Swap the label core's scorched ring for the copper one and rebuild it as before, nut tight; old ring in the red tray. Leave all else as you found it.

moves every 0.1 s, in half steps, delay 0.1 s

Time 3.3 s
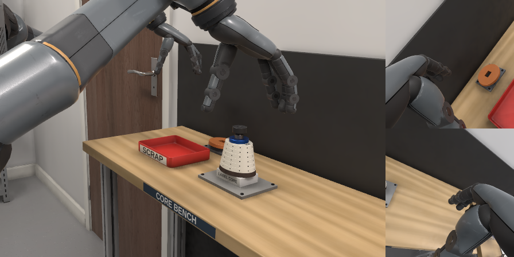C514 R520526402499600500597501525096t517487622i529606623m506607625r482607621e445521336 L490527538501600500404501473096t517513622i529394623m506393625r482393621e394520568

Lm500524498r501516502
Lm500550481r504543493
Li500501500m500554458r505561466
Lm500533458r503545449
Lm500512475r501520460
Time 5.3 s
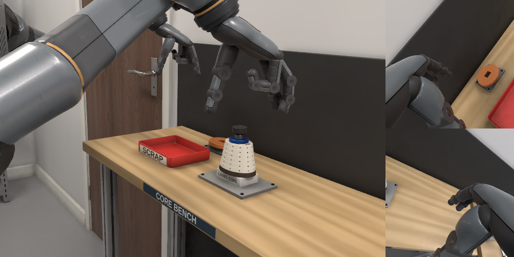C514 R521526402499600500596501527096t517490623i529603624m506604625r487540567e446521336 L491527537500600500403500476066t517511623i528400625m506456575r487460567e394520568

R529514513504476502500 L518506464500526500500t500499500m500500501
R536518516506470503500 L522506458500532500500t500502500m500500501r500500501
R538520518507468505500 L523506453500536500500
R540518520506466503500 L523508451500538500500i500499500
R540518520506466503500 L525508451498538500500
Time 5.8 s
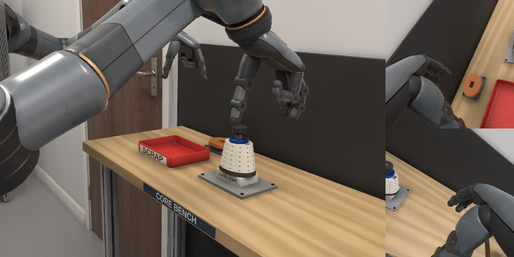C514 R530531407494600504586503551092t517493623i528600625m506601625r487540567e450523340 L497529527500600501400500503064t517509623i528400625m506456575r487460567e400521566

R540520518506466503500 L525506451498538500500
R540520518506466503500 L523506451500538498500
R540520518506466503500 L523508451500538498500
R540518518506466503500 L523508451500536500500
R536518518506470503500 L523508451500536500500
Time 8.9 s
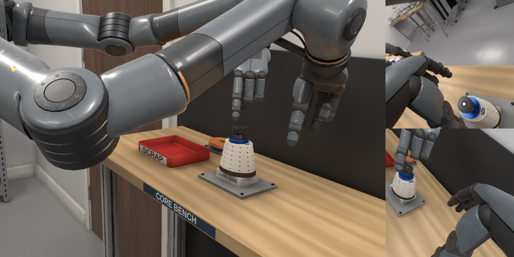C514 R547540416485599508548500587092t517493623i528600625m506601625r487540567e467522358 L529539463500600500516500599063t517508623i528400625m506456575r487460567e453503509

L500534504t500488500i499511500
L500538504t500488500i499511500
L498536502t500487500i499511500
L498528502t500488500i499511500
L500514500t500490500i499511500
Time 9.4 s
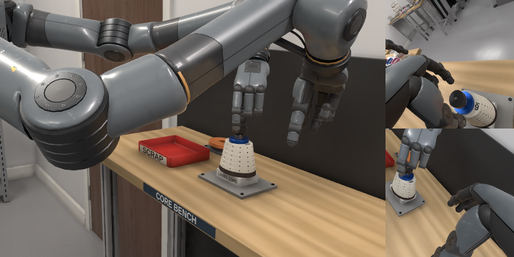C514 R547540416485599508548500587092t517493623i528600625m506601625r487540567e467522358 L529547464500600500516500599035t517489624i527418625m506456575r487460567e452507510

L500504500t500493500i499513500
Lt500493500i499513500
Lt499491500
Lt500490500i500501499
Lt500497499i499509498r500500499
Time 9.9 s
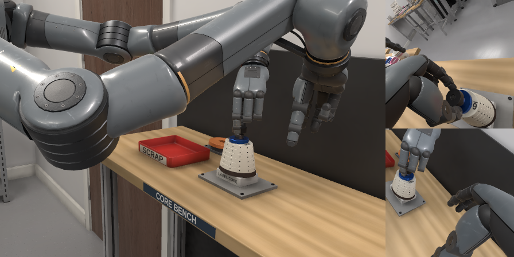C514 R547540416485599508548500587092t517493623i528600625m506601625r487540567e467522358 L529549464500600500516500599015t517477624i525433626m506456575r487460567e452508509

Lt501491497i498517495m500500497r500500497
Lt502485495i498524492
L500500502500490500500t502484495m500500497r500500497
L500500504500474500500t502483495m500500497r500500497
L501500506498456498500i498520493m500500497r500500497
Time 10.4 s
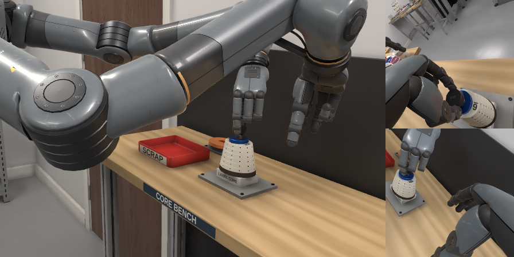C514 R547540415485599508548500587092t517493623i528600625m506601625r487540567e467522358 L529549464500600500513500599014t516476623i525435625m506456572r487460564e451509511

L500500504498442498500m500500497r500500497e471542569
L500500504500434500500t505483496m500500497r500500497
L500500504500432500500
L500500504500432500500m500500497r500499498
L498500504500432498500
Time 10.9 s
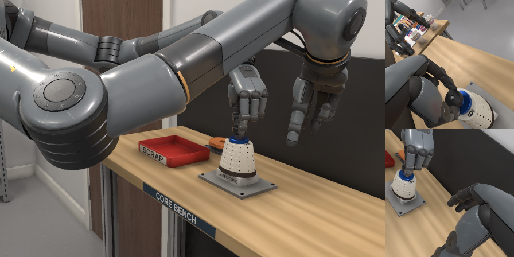C514 R547539416485599508548500587092t517493623i528600625m506601625r487540567e467522358 L529549464500600500468500595013t514475623i525435625m506456568r487460560e445519526

L498500504500430498500
L496500504500432500500t507483496m500499498r500499498
L496500502500432500500
L496500502500432500500
L496500500500432500500
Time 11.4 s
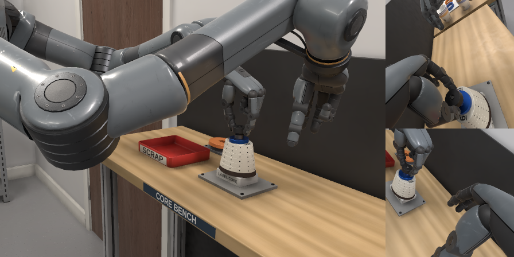C514 R547540416485598508548500587092t517493623i528600625m506601625r487540567e467522358 L529549465500600500415500553014t515475623i525435625m506455564r487458557e440526531

L494500501500432500500
L494498501500432500500
L494498499502432502500
L496498498502444502500
L496498498502458500500
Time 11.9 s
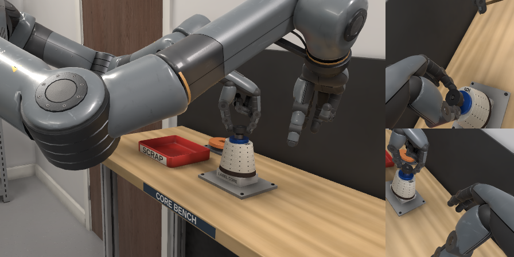C514 R547540416485599508548500587092t517493623i528600625m506601625r487540567e467522358 L528549466500600499400500492014t515475623i525435625m506455564r487458556e441529524

L496498498502476500500
L496498498500490500500
R498498498 L498498496
hold
Lt506486497i499518494r500499500
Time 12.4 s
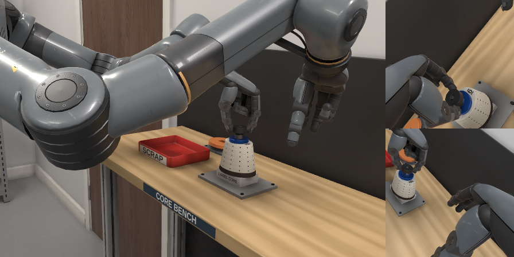C514 R547540416485599508548500588092t517493623i528600625m506601625r487540567e467522358 L528549466501600500404501472014t515475623i525435625m506455564r487458556e442529520

Lt502494499i499508498
Lt500501500i500499500r500501500
Lt500501500i500499500r500501500
L498500498t500502500i500499500
R500500502 L498500500t500502500i500499500
Lt500503500i500498500
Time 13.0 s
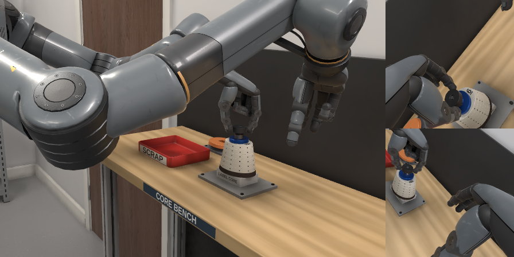C514 R547539415485599508548500587092t517493623i528600625m506601625r487540567e467522358 L528549465501600500404501472017t515477623i525432626m506455564r487458556e442529520

Lt500501500i500498499
hold
Lt501499500i500498499m500501503r500501503
Lm500500506r500501505
L501500488m500500506r500501507
L501500472t501500500i500501500m500500506r500501506
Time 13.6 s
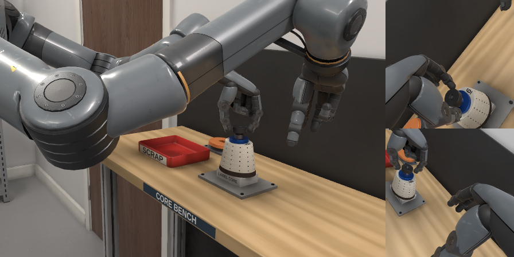C514 R547540416485599508548500587092t517493623i528600625m506601625r487540567e467522358 L528549465500600500404500472019t516478623i526429625m506456567r487459559e442529520

L486500479m500500505r500500505
L468500505m500500504r500500503e490508519
L474500537
L494500559
L518502556i499510499
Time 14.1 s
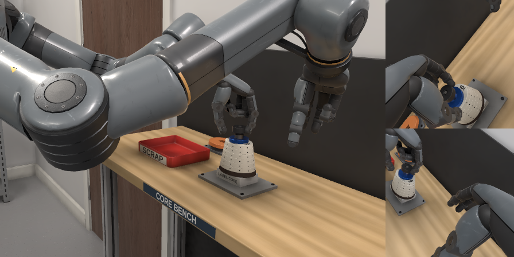C514 R547540415485598509549500587092t517493623i528600625m506601625r487540567e467521358 L524549463501600499404501473023t516478623i526421626m506456574r487460566e441530521

R497496506 L533500529i499511499
L539498488i500503500
R501502494 L531500451i500499500
L506500441
R500500496 L480498442t507494500
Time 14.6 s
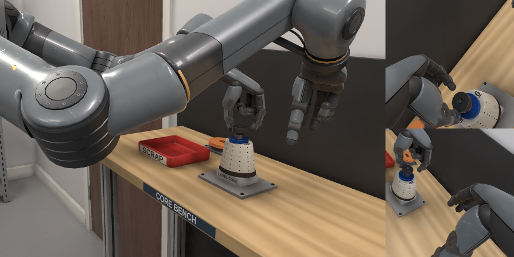C514 R547539416485599508548500588092t517493623i528600625m506601625r487540567e467521359 L531549468500600500404500472024t510484623i526431625m506456574r487460566e443528520

R500500496 L465500475500500500500t507491500
R500500498 L457502514t502497500e485514530
L471500547
R499498508 L494498563t499501500
L518502560i499509499
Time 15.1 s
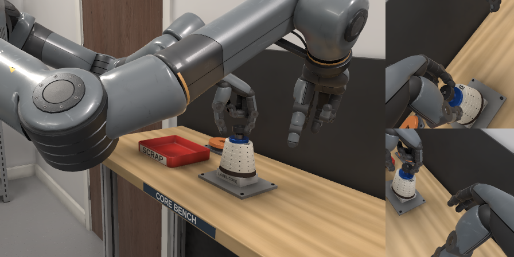C514 R547540414485598509549500587092t517493623i528600625m506601625r487540567e467522358 L524549463501600499404500474022t518477623i526421626m506456574r487460566e442530521

R497498508 L533500529i499510499
R498498502 L539498488i500503500
R501502494 L531498451i500499500
L506500439
L480500442500500498500t506494500i500499500
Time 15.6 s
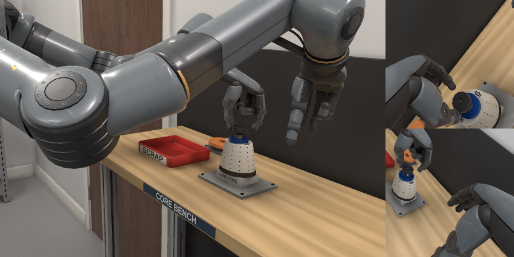C514 R547539417485599508548500588092t517493623i528600625m506601625r487540567e467522359 L530549469499600500404499472020t514480623i526431625m506456574r487460566e443527520

R502500496 L465500475t506491500
L457500514t502497500e483516530
L473500547e480512544
R497498506 L494500563t499501500e482506544
R499498506 L518502558i499509499
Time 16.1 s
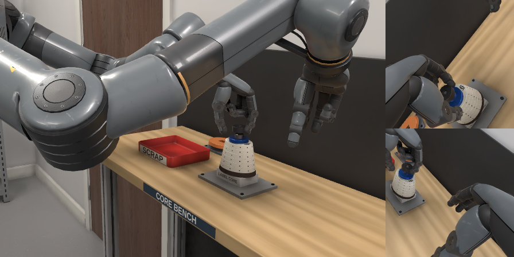C514 R547540415485598509549500587092t517493623i528600625m506601625r487540567e467522358 L524548463501600500404501474022t518477623i526421626m506456574r487460566e442530521

L533500529i499510499
R498498502 L539498486i500503500
R500502496 L531498451i500499500
L506498439
R502500496 L480498442t507494500i500499500
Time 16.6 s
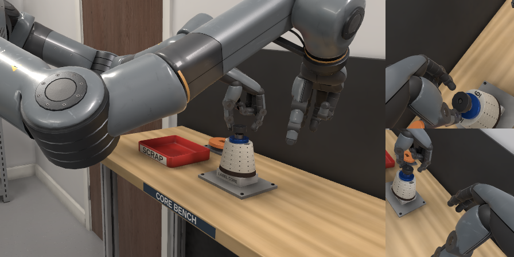C514 R547539416485599508548500588092t517493623i528600625m506601625r487540567e467522359 L531549468499600500404499472024t511484623i526430625m506456574r487460566e443527520

R502502496 L465500473t507491500
L457502512t502497500
R498498502 L471500547
R499496506 L493498565t499501500e483502546
L518502560i499509499
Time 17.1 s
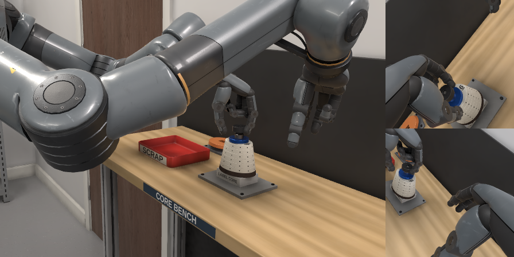C514 R547540415485598509549500587092t517493623i528600625m506601625r487540567e467522358 L524548463501600499404501474022t518477624i526421626m506456574r487460566e441531521

R497498508 L535500529i499511499
L539498486i500503500
R501502494 L531498451i500499500
L506500439
L480500442t506494500
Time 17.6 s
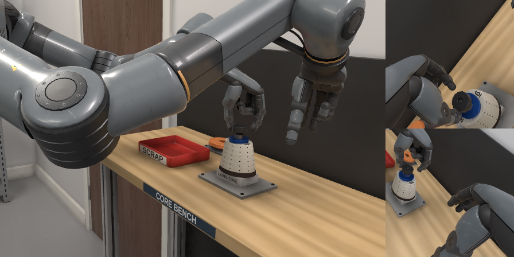C514 R547539417485599508548500588092t517493623i528600625m506601625r487540567e467522359 L530549469500600500404500472020t514480624i526431625m506456574r487460566e443527520

R502500496 L465500475t506491500
R500500498 L459500514t502497500
L471500547t500499500
R499498506 L492500563t499501500
L518502558i499509499e495492529
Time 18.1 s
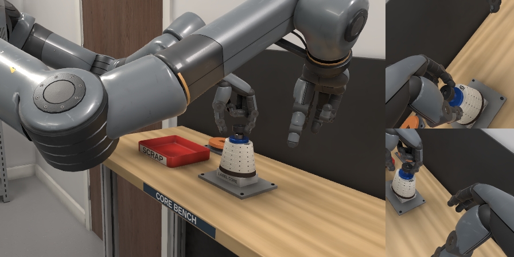C514 R547540415485598508549500587092t517493623i528600625m506601625r487540567e467522358 L524548462501600499404500473020t518477624i526425625m506456574r487460566e441531521

R497498508 L535500529i499511499
L539498488i500503500
R502500496 L531498451
L506498439i500498500
R499500494 L480498442t507494500i500499500
